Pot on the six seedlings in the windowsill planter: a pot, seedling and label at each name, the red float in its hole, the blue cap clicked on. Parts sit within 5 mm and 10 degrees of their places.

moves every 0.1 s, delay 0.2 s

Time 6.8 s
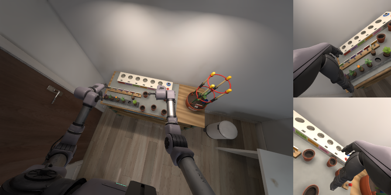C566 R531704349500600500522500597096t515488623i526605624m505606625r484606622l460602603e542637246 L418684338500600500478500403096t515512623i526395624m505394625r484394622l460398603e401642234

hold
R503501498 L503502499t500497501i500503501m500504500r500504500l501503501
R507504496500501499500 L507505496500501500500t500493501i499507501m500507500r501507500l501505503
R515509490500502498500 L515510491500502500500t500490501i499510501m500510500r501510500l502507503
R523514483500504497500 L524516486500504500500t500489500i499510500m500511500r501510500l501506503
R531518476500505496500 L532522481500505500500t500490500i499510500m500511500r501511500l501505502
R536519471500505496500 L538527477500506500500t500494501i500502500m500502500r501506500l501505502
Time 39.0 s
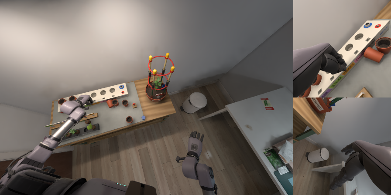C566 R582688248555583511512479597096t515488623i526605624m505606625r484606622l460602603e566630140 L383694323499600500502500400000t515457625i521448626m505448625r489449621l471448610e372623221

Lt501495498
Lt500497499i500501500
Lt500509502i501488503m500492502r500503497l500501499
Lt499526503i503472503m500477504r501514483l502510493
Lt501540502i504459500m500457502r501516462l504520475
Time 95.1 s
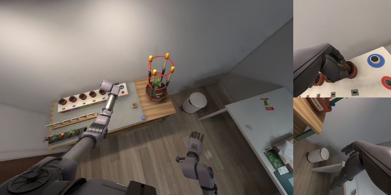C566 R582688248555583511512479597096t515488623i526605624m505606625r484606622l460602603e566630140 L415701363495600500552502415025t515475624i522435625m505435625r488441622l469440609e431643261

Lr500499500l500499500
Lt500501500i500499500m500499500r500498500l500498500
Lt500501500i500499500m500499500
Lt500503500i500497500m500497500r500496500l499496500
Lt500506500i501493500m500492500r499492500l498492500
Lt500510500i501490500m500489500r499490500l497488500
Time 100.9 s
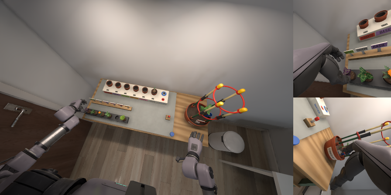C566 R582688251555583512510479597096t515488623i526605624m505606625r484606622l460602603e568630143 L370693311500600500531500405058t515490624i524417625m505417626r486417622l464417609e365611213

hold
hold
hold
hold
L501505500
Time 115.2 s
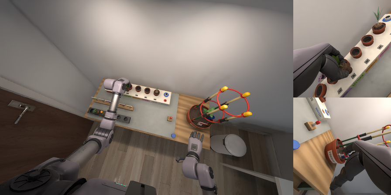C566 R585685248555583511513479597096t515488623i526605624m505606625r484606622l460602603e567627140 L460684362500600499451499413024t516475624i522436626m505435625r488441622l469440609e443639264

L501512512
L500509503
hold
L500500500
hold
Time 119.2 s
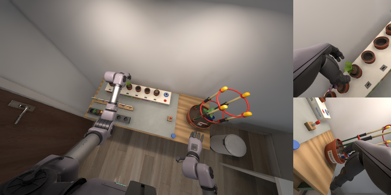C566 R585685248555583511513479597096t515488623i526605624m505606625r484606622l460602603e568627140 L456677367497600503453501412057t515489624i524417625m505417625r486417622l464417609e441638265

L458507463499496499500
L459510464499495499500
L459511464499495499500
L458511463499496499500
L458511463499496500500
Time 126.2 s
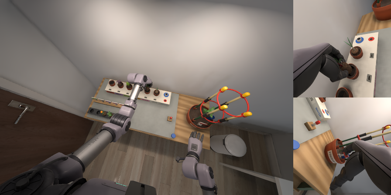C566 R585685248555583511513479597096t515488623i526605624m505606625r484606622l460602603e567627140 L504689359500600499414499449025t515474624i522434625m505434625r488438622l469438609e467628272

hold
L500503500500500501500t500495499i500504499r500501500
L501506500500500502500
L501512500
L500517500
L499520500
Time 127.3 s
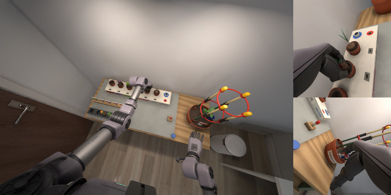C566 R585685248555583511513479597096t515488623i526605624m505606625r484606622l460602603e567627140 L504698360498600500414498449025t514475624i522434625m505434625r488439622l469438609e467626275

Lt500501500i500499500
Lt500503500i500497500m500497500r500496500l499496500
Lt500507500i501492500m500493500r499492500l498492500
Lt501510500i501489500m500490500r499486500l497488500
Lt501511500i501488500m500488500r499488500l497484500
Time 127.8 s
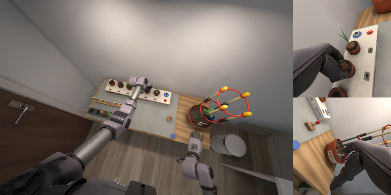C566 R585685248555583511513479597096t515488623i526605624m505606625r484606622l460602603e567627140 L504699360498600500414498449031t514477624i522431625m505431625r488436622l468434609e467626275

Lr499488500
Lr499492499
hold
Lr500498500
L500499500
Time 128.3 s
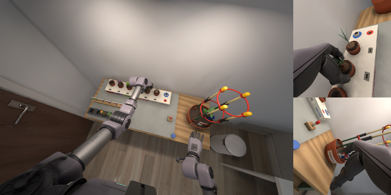C566 R585685248555583511513479597096t515488623i526605624m505606625r484606622l460602603e567627140 L504699360498600500414498449056t515489624i524418625m505418625r486418622l464417609e467626275

L500498500
L500498500
L500495500
L500490500
L500480500
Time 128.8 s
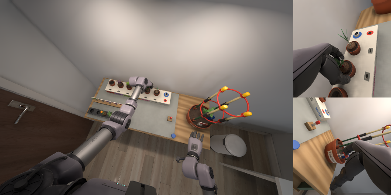C566 R585685248555583511513479597096t515488623i526605624m505606625r484606622l460602603e567627140 L504698360498600500414498449057t515490624i524418625m505417625r486417622l464417609e467627274

L500467500
L496459500500499500500i500499500m500499500r500499500
L488460499500498500500
L474469495500495500500
L458482491500492500500
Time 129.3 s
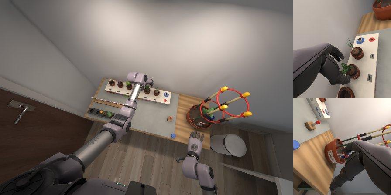C566 R585685248555583511513479597096t515488623i526605624m505606625r484606622l460602603e567627140 L503682359498600500415499448057t515490624i524417625m505417625r486416622l464417609e467630270

L447495487499489500500
L443503485499488500500
L444506483500488500500
L444507480500489500500
L444507478500488500500
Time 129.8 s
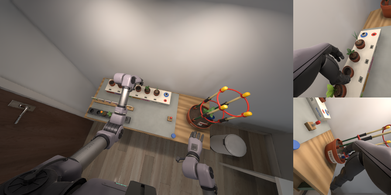C567 R578689244555583511513479597096t515488623i526605624m505606625r484606622l460602603e560631136 L471682349499600500426499433057t515490624i524417625m505417625r486416622l464417609e445644256

L446506477500488500500
L446506474500488500500
L449506472500488500500
L449507470500488500500
L449507468500488499500
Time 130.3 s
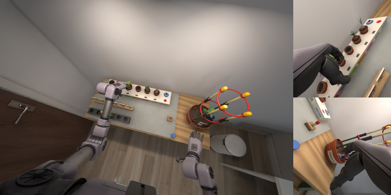C566 R585685248555583511513479597096t515488623i526605624m505606625r484606622l460602603e568627140 L450681341499600500441499419057t515490624i524417625m505417625r486416622l464417609e427646243

L451507467500488499500
L453507465499488500500
L455507462499488500500
L456506461500488500500
L459507461500489500500
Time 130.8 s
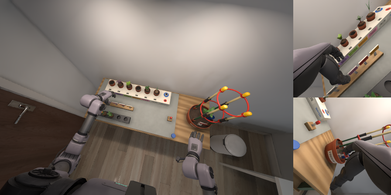C566 R585685248555583511513479597096t515488623i526605624m505606625r484606622l460602603e568627140 L425684323499600500460499408057t515490624i524417625m505417625r486416622l464417609e396638223

L464509464500490499500
L472511471500492499500
L483511481500495500500
L492509491
L497506496500499500500
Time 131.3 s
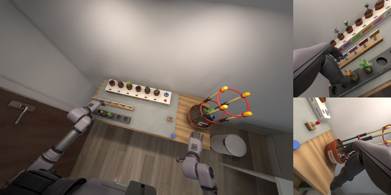C567 R577689243555583511513479597096t515488623i526605624m505606625r484606622l460602603e560631136 L402693304500600500475500403058t515490624i524417625m505417625r486416622l464417609e369625206

hold
hold
hold
L500503501
L500508501
L500519500
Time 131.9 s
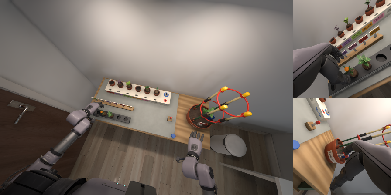C566 R585685248555583511513479597096t515488623i526605624m505606625r484606622l460602603e567627140 L408690306500600500476500403058t515490624i524417625m505417625r486416622l464417609e377621208

L500530500t500497500i500502500m500501500r500502500l500502500
L500539500t500494500i500505500m500505500r500505500l501505500
L501539500l501505500
L500532500t500495500i500505500m500505500r500505500l501505500
L500522500t500496500i500505500m500505500r500505500l501505500
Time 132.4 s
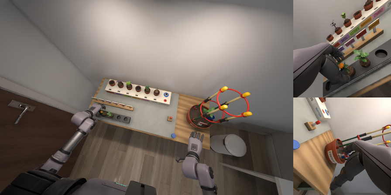C566 R585685248555583511513479597096t515488623i526605624m505606625r484606622l460602603e567627140 L408704307500600500476500403051t515486624i523420625m505419625r486419622l465420609e389632207

L500512500i500505500m500505500r500505500l501505500
Lt500497500i500505500m500504500r500505500l501505500
Lt500497500i500505500m500504500r500506500l501505500
Lt500497500i500505500m500504500r501506500l501505500
Lt500497500i500505500m500504500r501506500l501505500
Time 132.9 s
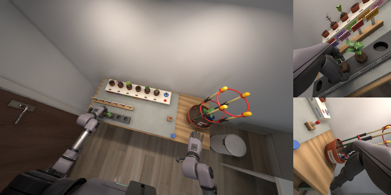C566 R585685248555583511513479597096t515488623i526605624m505606625r484606622l460602603e567627140 L408712307500600500476500403038t515481624i523428625m505426625r487427622l467428609e393635208

Lt500496500i500505500m500504500r501506500l501505500
Li500505500m500504500r501506500l501505500
Lt500501500i500501500m500504500r501506500l501505500
Li500499500m500504500r501506500l501505500
Lt500499500i500502500m500499500r500502500l500502500
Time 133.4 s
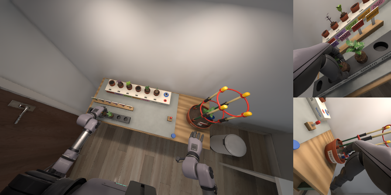C566 R585685248555583511513479597096t515488623i526605624m505606625r484606622l460602603e567627140 L408712307500600500476500403029t515478624i522434626m505433625r488436622l468436609e393635208

Lt500493499i500504499m500499500
Lt500491499i500505499m500501499
Lt500493499m500501500
Lt501494499i500505499m500502499
Lr500501500
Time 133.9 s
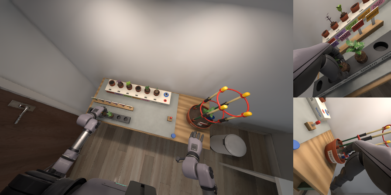C566 R585685248555583511513479597096t515488623i526605624m505606625r484606622l460602603e567627140 L408712307500600500476500403028t515477624i522434625m505433625r488439622l469438609e393635208

Lt501494499i500506499m500503499l500501500
Lm500502500
hold
L500495500t501493499
L500489500t501492499m500502500r500501500l500501500
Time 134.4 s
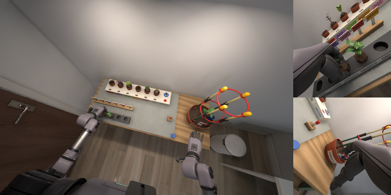C566 R585685248555583511513479597096t515488623i526605624m505606625r484606622l460602603e567627140 L408712307500600500476500403026t515476624i522436626m505434625r488440622l469439609e393635208

L499478500i500505499
L501469502
L510466508500501500500
L521469517500502500500
L533476527500504500500
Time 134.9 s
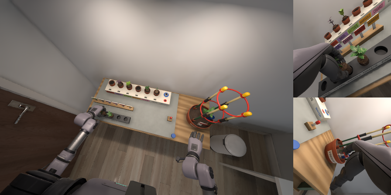C566 R585685248555583511513479597096t515488623i526605624m505606625r484606622l460602603e567627140 L408702307500600500476500403024t515475624i522436626m505435625r488441622l469440609e387630208

L540483532500504500500
L545486535500504500500
L545488535500505500500
L544489536500505500500
L544490535500505500500
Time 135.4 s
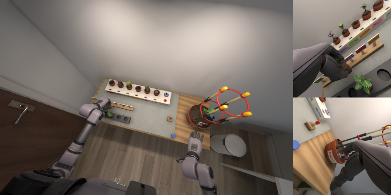C566 R585685248555583511513479597096t515488623i526605624m505606625r484606622l460602603e567627140 L426692321500600500470500405024t515475624i522436626m505435625r488441622l469440609e406643220

L544491535500504500500
L545491535500504500500
L544491535500504500500
L543490534500505500500
L543490535500505500500
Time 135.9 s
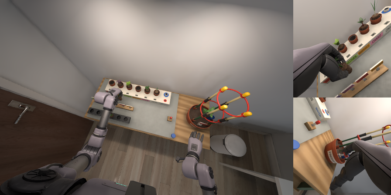C566 R585685248555583511513479597096t515488623i526605624m505606625r484606622l460602603e567627140 L449687339500600500462500408024t515474624i522436626m505435625r488441622l469440609e434648240

L544491535501504500500
L543496534501504500500
L542502533500504500500
L535508528500503500500
L529512523501503500500
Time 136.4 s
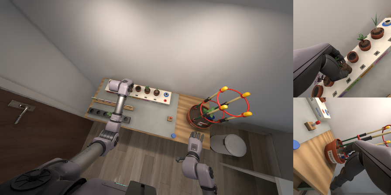C567 R578689244555583511513479597096t515488623i526605624m505606625r484606622l460602603e560632136 L465688353500600500454500411024t515474624i522436626m505435625r488441622l469440609e447645254

L518514514
L508512506
L502507502500500500500
hold
hold
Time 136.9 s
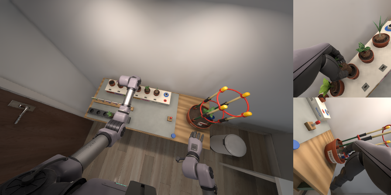C566 R585685248555583511513479597096t515488623i526605624m505606625r484606622l460602603e567627140 L482689365500600500451500413024t515474624i522436626m505435625r488441622l469440609e459636265

hold
L500503500499500502500
L502506501498500504500
L502511502498500504500
L501517501
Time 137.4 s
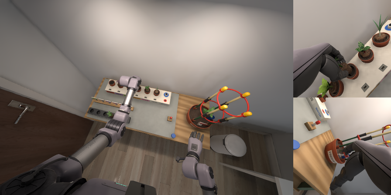C566 R585685248555583511513479597096t515488623i526605624m505606625r484606622l460602603e567627140 L482690365498600499451498413024t515474624i522436626m505435625r488441622l469440609e460635267

L499520500
L499518500t502495499i500504499
L500511500t501498500i500501500m500501500
L500505500t500501500i500499500m500499500
Lr500499500l500499500
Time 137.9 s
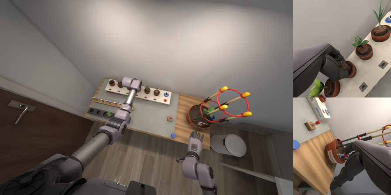C566 R585685248555583511513479597096t515488623i526605624m505606625r484606622l460602603e567627140 L483698366495600497451495413024t515475624i522436626m505435625r488441622l469440609e461633269

L500500500t499501500i500499500m500498500r500498500l500498500
Lt500501500i500499500
Lt500503500i500497500m500497500r500496500l499496500
Lt500506500i501492500m500493500r499492500l498492500
Lt500508500i501489500m500491500r499490500l497487500
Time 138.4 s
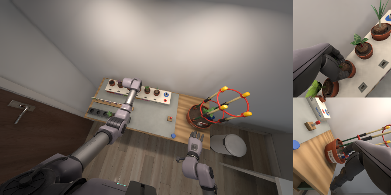C566 R585685248555583511513479597096t515488623i526605624m505606625r484606622l460602603e567627140 L483699366495600498451496413028t515477625i522434626m505433626r488439622l469438609e461633269

Lt500510500i501488500m500489500r499486500l497485500
Lt500509500i501488499m500490500r499488500l498489500
Lt500505500i501493500r499488500l498493500
Li500497500l499495500
hold
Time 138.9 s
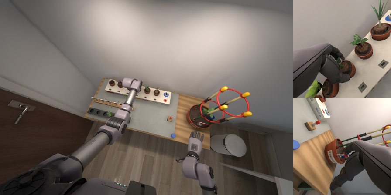C566 R585685248555583511513479597096t515488623i526605624m505606625r484606622l460602603e567627140 L483699366495600498451496413055t515489625i524418625m505419626r486422622l465421610e461633269

hold
hold
L500499500
L500498500
L500497500
L500497500
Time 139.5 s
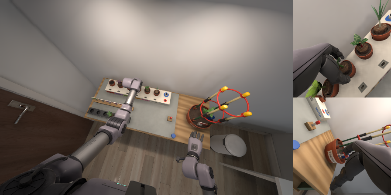C566 R585685248555583511513479597096t515488623i526605624m505606625r484606622l460602603e567627140 L483698366495600498451496413058t515490625i524417626m505417626r486417622l464417610e461633269

L500495500
L500492500
L500485500
L500474500
L499463500
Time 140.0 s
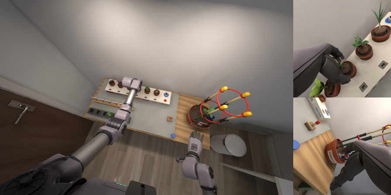C566 R585685248555583511513479597096t515488623i526605624m505606625r484606622l460602603e567627140 L483695365495600498451496413058t515490625i524417626m505417626r486417622l464417610e461634268

L498457498
L493460493500499500500
L483470482500498499500
L473484471500497499500
L466497463500496499500
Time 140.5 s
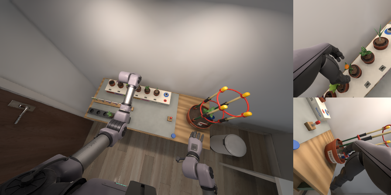C566 R585685248555583511513479597096t515488623i526605624m505606625r484606622l460602603e567627140 L480676362496600499453497412058t515490625i524417626m505417626r486417622l464417610e460636264

L464505460500495500500
L463510459500495500500
L462512460500495499500
L463512461500495499500
L463512460500496499500
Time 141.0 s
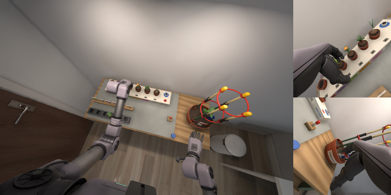C566 R585685248555583511513479597096t515488623i526605624m505606625r484606622l460602603e568627140 L462677343497600499460498408058t515490625i524417626m505417626r486417622l464417610e446647244

L464511461500496499500
L463511461500495499500
L463511461500495499500
L464512460500495499500
L463512460500495500500
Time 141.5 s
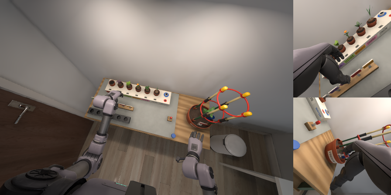C566 R585685248555583511513479597096t515488623i526605624m505606625r484606622l460602603e568627140 L443683323499600500468500405058t515490625i524417626m505417626r486417622l464417610e423648222

L464511462500496500500
L469511467500497499500
L475512473500497499500
L484512482
L491510491500499500500
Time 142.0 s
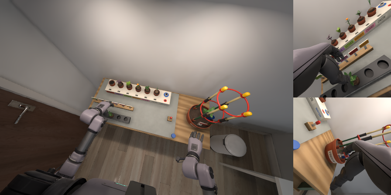C567 R577689244555583511513479597096t515488623i526605624m505606625r484606622l460602603e560631136 L419693301500600500474500403058t515490625i524417626m505417626r486417622l464417610e391641199

L497506497
hold
hold
hold
L499503501
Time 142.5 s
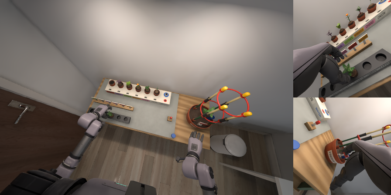C566 R585685248555583511513479597096t515488623i526605624m505606625r484606622l460602603e567627140 L424691302500600500475500403058t515490625i524417626m505417626r486417622l464417610e396635201

L499508500
L500519500
L500529500t500497500m500502500r500502500l500501500
L500536500t500494500i500504500m500505500r500505500l501504500
L500537500m500505500l501504500
L500530500t500495500i500504500m500505500r500505500l501504500
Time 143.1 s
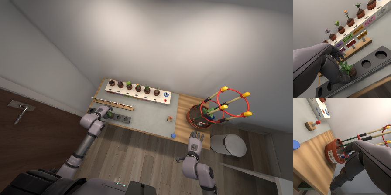C567 R578689244555583511513479597096t515488623i526605624m505606625r484606622l460602603e560632136 L416705299500600500475500403056t515488625i524417626m505418626r486418622l464417610e395643197

L500520500t500496500i500505500m500506500r500505500l501504500
L500510500t500496500i499505500m500506500r500506500l501504500
Lt500496500i499506500m500506500r501506500l501504500
Lt500496500i499506500m500506500r501506499l501504500
L500500500t500496500i499506500m500506500r501506500l501504500
